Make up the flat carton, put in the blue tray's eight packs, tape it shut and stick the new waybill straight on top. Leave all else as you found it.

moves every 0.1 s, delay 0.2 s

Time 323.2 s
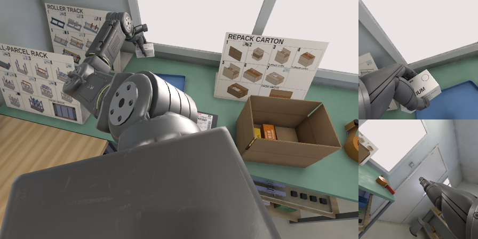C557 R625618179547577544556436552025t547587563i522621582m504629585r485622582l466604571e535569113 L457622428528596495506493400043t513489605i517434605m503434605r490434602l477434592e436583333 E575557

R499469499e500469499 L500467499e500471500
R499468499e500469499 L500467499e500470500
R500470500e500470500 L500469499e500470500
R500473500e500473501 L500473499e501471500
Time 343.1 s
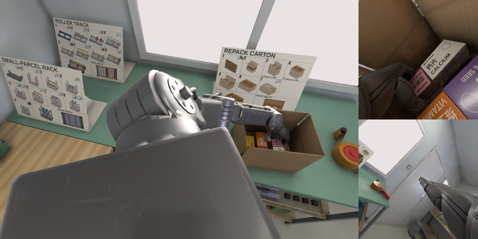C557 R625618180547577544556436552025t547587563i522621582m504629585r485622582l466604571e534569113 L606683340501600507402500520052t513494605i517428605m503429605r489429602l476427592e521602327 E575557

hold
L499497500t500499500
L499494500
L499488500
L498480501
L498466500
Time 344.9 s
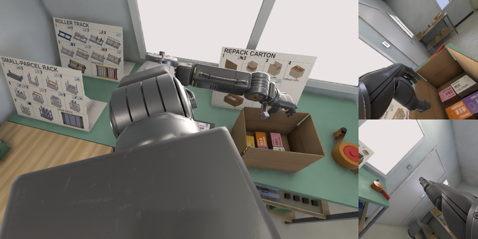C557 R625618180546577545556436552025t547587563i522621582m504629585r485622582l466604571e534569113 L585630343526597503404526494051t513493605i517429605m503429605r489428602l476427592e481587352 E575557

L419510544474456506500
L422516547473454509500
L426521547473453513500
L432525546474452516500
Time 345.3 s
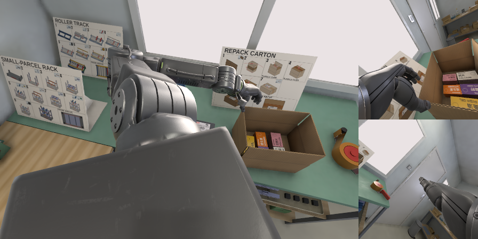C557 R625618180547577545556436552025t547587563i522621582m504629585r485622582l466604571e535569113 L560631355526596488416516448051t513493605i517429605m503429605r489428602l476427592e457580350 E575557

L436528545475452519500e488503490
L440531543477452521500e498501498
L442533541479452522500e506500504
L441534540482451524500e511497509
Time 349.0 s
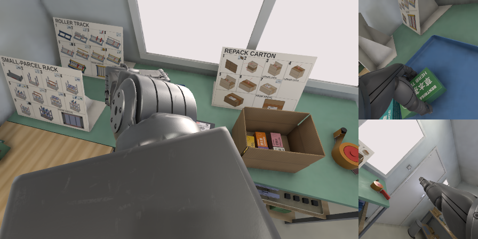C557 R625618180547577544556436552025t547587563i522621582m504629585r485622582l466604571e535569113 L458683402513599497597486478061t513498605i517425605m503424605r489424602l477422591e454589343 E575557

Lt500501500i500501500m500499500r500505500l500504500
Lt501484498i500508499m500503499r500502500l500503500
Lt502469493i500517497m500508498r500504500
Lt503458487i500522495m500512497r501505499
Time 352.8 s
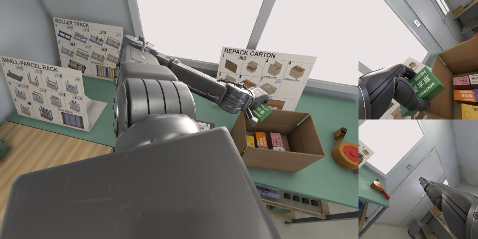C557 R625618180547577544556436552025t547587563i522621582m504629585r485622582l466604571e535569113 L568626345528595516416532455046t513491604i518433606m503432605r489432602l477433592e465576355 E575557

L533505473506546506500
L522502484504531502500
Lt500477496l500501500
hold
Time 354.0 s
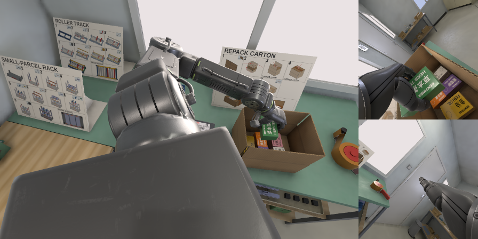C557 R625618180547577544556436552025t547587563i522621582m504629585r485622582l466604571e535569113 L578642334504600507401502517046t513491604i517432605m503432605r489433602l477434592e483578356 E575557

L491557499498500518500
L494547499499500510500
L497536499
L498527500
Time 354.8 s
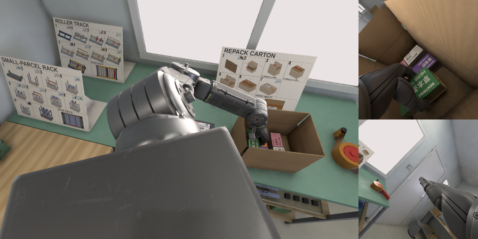C557 R625618180547577544556436552025t547587563i522621582m504629585r485622582l466604571e534569113 L574671334474596504405474518046t513491604i517432605m503432605r489433602l477434592e496593348 E575557

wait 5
Lt500477496
hold
hold
Lt500488499i500507499m500504499r500501500
Lt499500500i500500501m500501500r500500501l500499500
Lt500501500i500499500m500499500r500499500
Lt500501500i500498500m500498500r500498500l500498500
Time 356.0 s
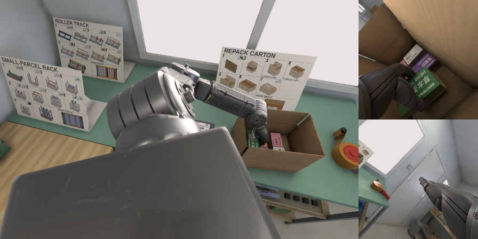C557 R625618180547577544556436552025t547587563i522621582m504629585r485622582l466604571e534569113 L574671334474596505405474518047t512492604i517432605m503432605r489432602l477434592e496593347 E575557

Lt500501500i500498500m500497500r500497499l500497500
Lt500502500i500497500m500497500r500497500l500497500
Lt500504500i500495500m500495500r500495500l501494500
L499499500t500503500
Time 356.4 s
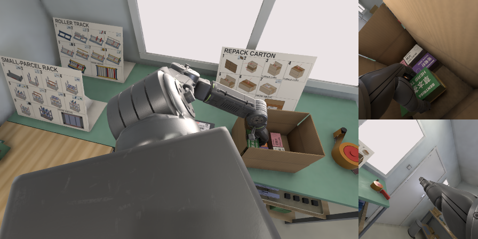C557 R625618180547577544556436552025t547587563i522621582m504629585r485622582l466604571e534569113 L574671334474596505405474518052t512494604i517429606m503429606r489430602l477431592e496593347 E575557

Lt500501500
Lt500499500l500498500
Li501500500l499498499
hold
L499498500
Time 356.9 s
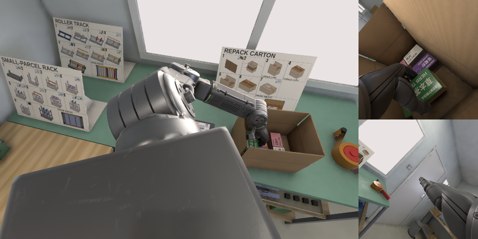C557 R625618180547577544556436552025t547587563i522621582m504629585r485622582l466604571e534569113 L574671334474596505405474518059t512497604i517425606m503425606r489426602l477425592e496593347 E575557

L499494500
L499486500500500499500
L500476500500500498500
L502462499501500494500
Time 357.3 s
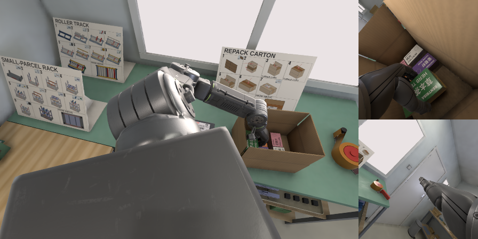C557 R625618180547577544556436552025t547587563i522621582m504629585r485622582l466604571e534569113 L574671334474596505405474518059t512496604i518425606m503425606r489425602l477426592e496593348 E575557

R498499500 L505447499501500488500
L506433499502500479500
L506424500502500471500
L499425503500499465500
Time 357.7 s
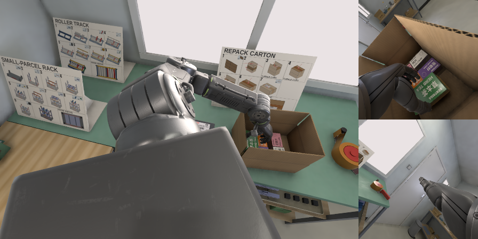C557 R625618180546577544556436552025t547587563i522621582m504629585r485622582l466604571e534569113 L575661334479598506404479518059t512496604i518425606m503425606r489425602l477427592e493589351 E575557

L487433509498497463500
L476448512496497466500e451443514
L471467510494499475500
L471483506494501484500
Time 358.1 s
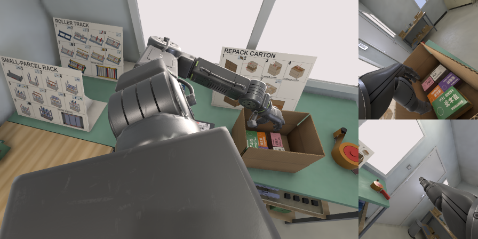C557 R625618180546577545556436552025t547587563i522621582m504629585r485622582l466604571e534569113 L577638335513599507402512515059t512496604i518425606m503425606r489425602l477427592e480576357 E575557

L473493504493502490500
L473497505494501492500
L472497508494500492500
L468497512495499492500
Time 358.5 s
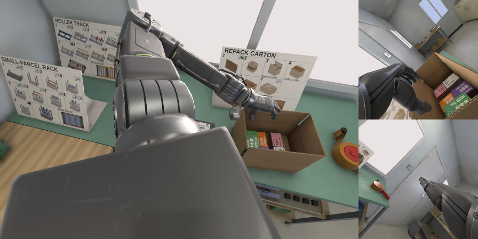C557 R625618180547577544556436552025t547587563i522621582m504629585r485622582l466604571e535569113 L570629339536593502407535512059t512496604i518425606m503425606r489425602l477427592e469562359 E575557

L454498519493497492500
L439499526490497492500
L429500528489496493500e428517449
L427501527490497497500e434522442
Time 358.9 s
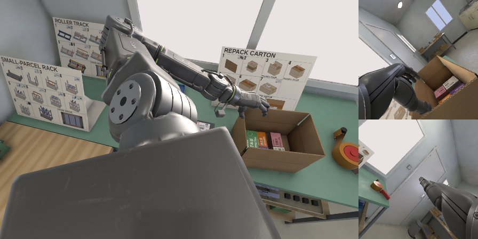C557 R625618180546577544556436552025t547587563i522621582m504629585r485622582l466604571e535568113 L561628341544590495411544509059t512496604i518425606m503425606r489425602l477427592e455565354 E575557

L428503524491497502500e444524440
L424506523492497508500e453522439
L417508524492495513500e460520438
L410511525494492518500e466517438
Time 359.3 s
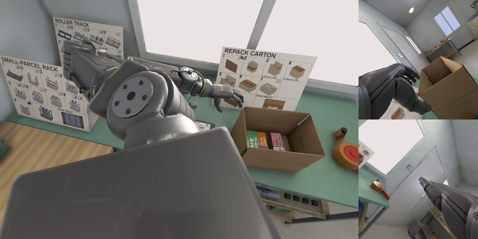C557 R625618180547577544556436552025t547587563i522621582m504629585r485622582l466604571e535569113 L540627349550586487414550502059t512496604i518425606m503425606r489425602l477427592e435571338 E575557

L405514525495489523500e473514442
L404519523497485527500e479511446
L405525522499480529500e485514448
L409532522501474528500e494526445
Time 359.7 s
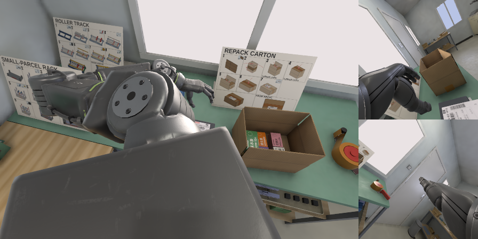C557 R625618180547577544556436552025t547587563i522621582m504629585r485622582l466604571e535569113 L514630357537592484407536493059t512496604i518425606m503425606r489425602l477427592e422577319 E575557

L413540523502467525500e507542442
L418548522502460520500e519552442
L422556521501453515500e523548450
L429562520500448509500
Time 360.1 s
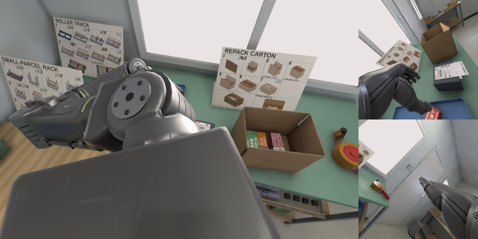C557 R625618180547577544556436552025t547587563i522621582m504629585r485622582l466604571e535569113 L484639365512599491405509469059t512496604i518425606m503425606r489425602l477427592e419584303 E575557

L435566520500445503500
L450556516500454500500
L470538509501470499500
hold
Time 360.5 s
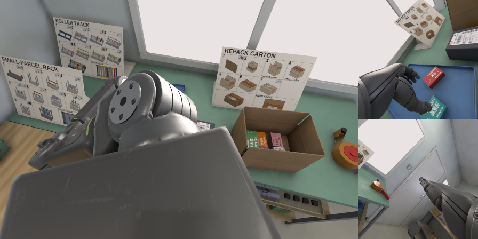C557 R625618180547577544556436552025t547587563i522621582m504629585r485622582l466604571e535569113 L461656373504600495434499425059t512496604i518425606m503425606r489425602l477427592e426598289 E575557

hold
hold
hold
hold
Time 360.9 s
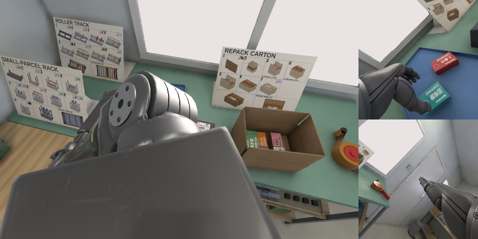C557 R625618180547577544556436552025t547587563i522621582m504629585r485622582l466604571e535569113 L453666375506600497455500411059t512496604i518425606m503425606r489425602l477427592e431603286 E575557

hold
L500501501
hold
L500501501
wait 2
L500508500t500503500i500497500m500497500r501497500l499494498
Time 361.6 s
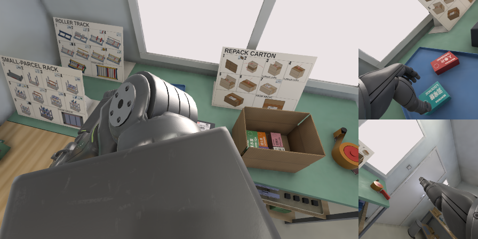C557 R625618180547577544556436552025t547587563i522621582m504629585r485622582l466604571e535569113 L453666376506600497455500411059t512496604i518425606m503425606r489425602l477427592e431603286 E575557

L501516499500499500500
L501523499
L501526499l500498499
L501527499500499500500
L500528499
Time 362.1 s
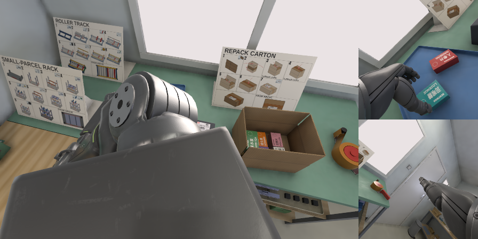C557 R625618180547577544556436552025t547587563i522621582m504629585r485622582l466604571e535569113 L453670375506600497456500410064t512499604i518423606m503422606r490423602l476421590e433604287 E575557

L500528500
L500527500
L500520500
hold
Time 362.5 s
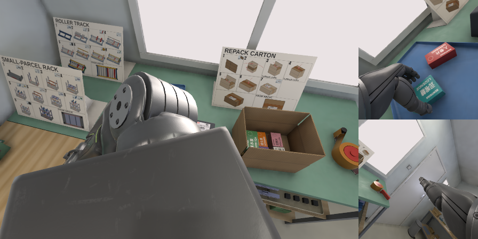C557 R625618180547577544556436552025t547587563i522621582m504629585r485622582l466604571e535569113 L454678375506600497456500410064t512499604i518422606m503422606r490423602l477423591e436607288 E575557

hold
hold
hold
Lt500497500i500501500m500502500r500503500l500503501
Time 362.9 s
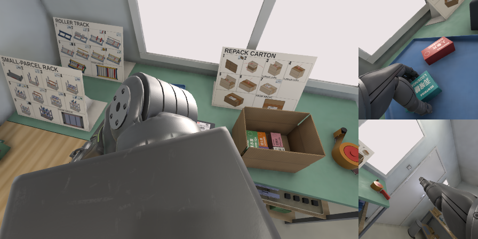C557 R625618180547577544556436552025t547587563i522621582m504629585r485622582l466604571e535569113 L454683375506600497457500410064t512499604i518422606m503422606r490423602l477423591e438609290 E575557

Lt500492500i500506500m500508500r500508500l500505501
Lt500488500i500510500m500512500r500512500l500505500
Lt500489500i500510500m500511500r500505500l499502499
Lt500496500i500504500m500505500r500505500
Lt501500500i500499500m500501500r499500500l499494498
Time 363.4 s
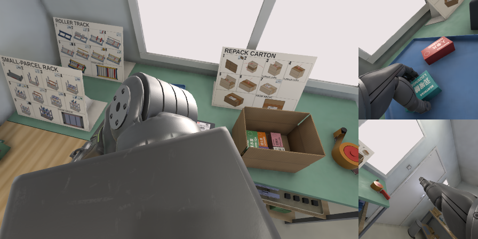C557 R625618180547577544556436552025t547587563i522621582m504629585r485622582l466604571e535569113 L454683375506600497457500410052t512493605i518428606m503429606r490430602l478430593e438609289 E575557

Lt501484498i499507499m501504499r500502500l500498500
Lt502468492i499515497m501509497r500504499l500502500
Lt503458486i499522495m501512496r500506499l500503501
Lt503461487i500521496
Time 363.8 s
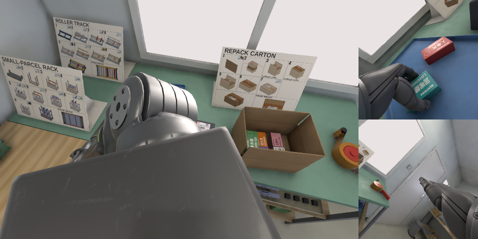C557 R625618180547577544556436552025t547587563i522621582m504629585r485622582l466604571e535569113 L454683375506600497457500410047t513491605i518431606m503432606r489432602l477426592e438609289 E575557

Lt502463488i500522496m500514497l500501500
Lt501467491i500519497m500513498l500499500
Lt500473493i500516497m500510498r501504500
Lt499479496i500512499m500508499r500503500l500499500
L500497501t499485498i500509499m500507499r500502500l500499500
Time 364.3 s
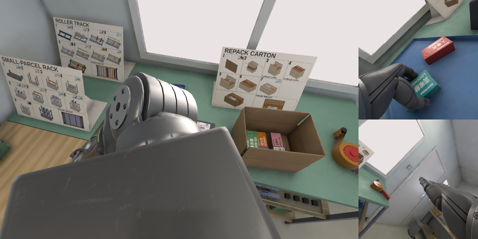C557 R625618180547577544556436552025t547587563i522621582m504629585r485622582l466604571e535569113 L454683375506600497457500410043t513488605i518432605m503433606r489433602l477428592e438609289 E575557

L500490501t498489498i500506499m500506499
L501480500t499490499i500505500m500505499
L508468498500502500500t499488499i500506500l500499500
L518460494501505499500t500481497i500509499m501507498
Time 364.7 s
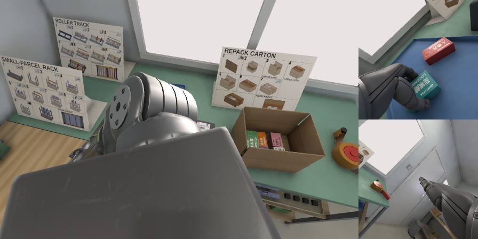C557 R625618180547577544556436552025t547587563i522621582m504629585r485622582l466604571e535569113 L454682375506600497457500410045t512490604i518432605m503433606r489433602l477427592e437609289 E575557

L536456489503510499500t501471494i500514498m501509498r501504499
L553457483504514498500t502467492i499516497m500510498
L568459479506518497500m500510498
L577461475506521497500t502470492i499515497r500504500e502500488
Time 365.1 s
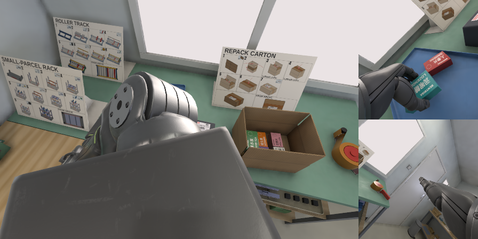C557 R625618180547577544556436552025t547587563i522621582m504629585r485622582l466604571e535569113 L460670373506600499451502413044t512490605i518433606m504433605r490433602l477426592e434606285 E575557

L581462474507523496500t502471493i500514498e504502494
L583462474507523496500t501474494i500513498m500509498r500503500l500499500e506505500
L584462474507523496500t500477495i500512498e509509506
L584462474507523496500t500480496i500510498m500508498e513512512
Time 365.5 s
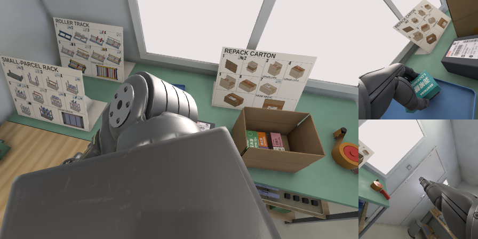C557 R625618180547577544556436552025t547587563i522621582m504629585r485622582l466604571e535569113 L484658365509600504433509426044t513489605i518433605m503433606r490433602l477426592e435606281 E575557

L584462474507524496500t500482497i500509499m501507499e517514519
L584462474506524496500t500483497i500508499e521516525
L584462474506523496500t500482497e526517531
L584462474507523496500t500481497i500509499e531518537
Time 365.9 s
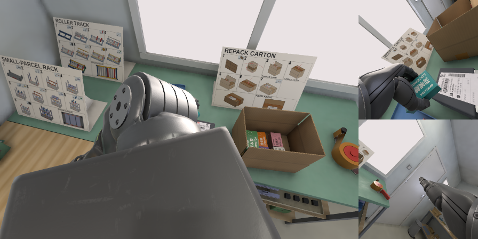C557 R625618180547577544556436552025t547587563i522621582m504629585r485622582l466604571e535569113 L510646357514599509418516445044t513490604i518433605m503433606r490433602l477426592e438609283 E575557

L584464474507523496500t500478496i500511499m500508498e538519542
L584467474507524497500t500475495i500512498m500509498e549521541
L586474473506524498500t501474495e563522535
L588481473505524499500i500513498
